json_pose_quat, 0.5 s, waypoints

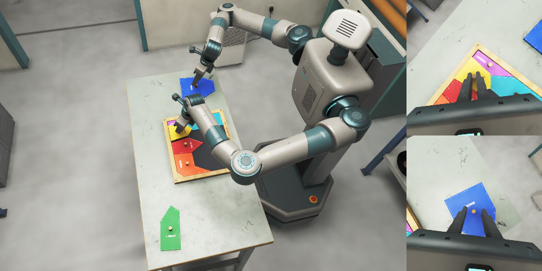R 529 -354 56, 25 -21 -94, -64 -77 0, 44. L 672 -74 48, 24 -23 -94, -69 -73 0, 13. Base. Camera 758 757 1231, -13 -54 -83, -97 22 1
{"right": {"position": [0.529, -0.354, 0.056], "rotation": [0.058, 0.927, -0.337, 0.156], "gripper": 0.044}, "left": {"position": [0.672, -0.074, 0.048], "rotation": [0.064, 0.915, -0.365, 0.159], "gripper": 0.013}, "base": [0.000, 0.000, 0.000]}

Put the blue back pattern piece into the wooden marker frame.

{"right": {"position": [0.530, -0.353, 0.045]}, "left": {"position": [0.673, -0.073, 0.043], "rotation": [0.069, 0.916, -0.364, 0.154], "gripper": 0.000}}
